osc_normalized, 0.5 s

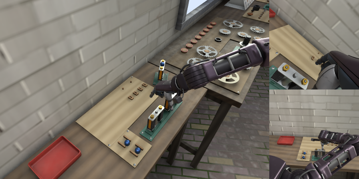R 554 -142 997, 0 0 -100, 99 12 0, 59, tips 12 -9 104, 13 88 104, 5 37 62, -8 34 55, -18 33 50. Base. Camera 263 254 1536, 53 -47 -70, -66 -75 1

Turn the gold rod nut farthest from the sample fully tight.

[-0.012, 0.074, 0.055, 0.009, -0.027, 0.146, 0.42, 0.007, 0.128, -0.082, 0.007, -0.123, -0.076, 0.000, 0.000, 0.000, 0.000, 0.000, 0.000, 0.000, 0.000, 0.000, 0.000, 0.000, 0.000]
